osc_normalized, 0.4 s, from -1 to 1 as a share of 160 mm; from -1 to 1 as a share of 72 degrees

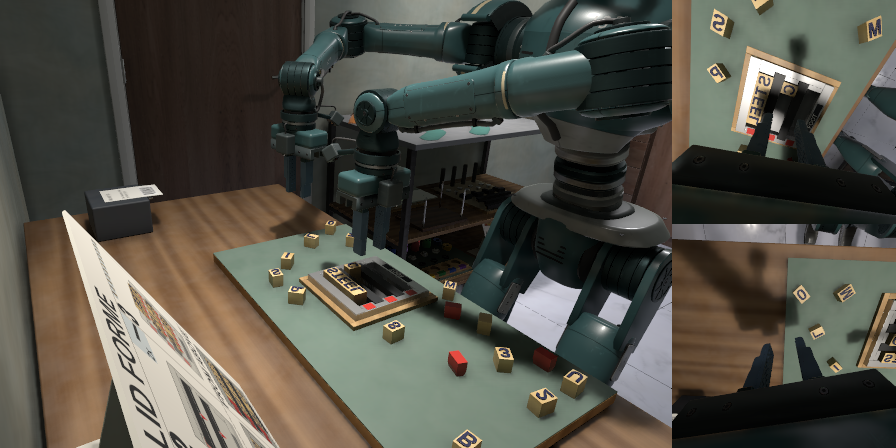R 462 -286 121, 0 -1 -100, -30 96 -1, 32. L 460 -37 103, 1 0 -100, -99 -14 -1, 32. Base. Camera 868 521 423, -48 -79 -39, -86 51 4

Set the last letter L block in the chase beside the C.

[0.008, 0.327, -0.252, -0.001, 0.001, 0.204, 0.42, -0.110, 0.625, 0.005, -0.003, 0.001, 0.236, 0.42, 0.000, 0.000, 0.000]
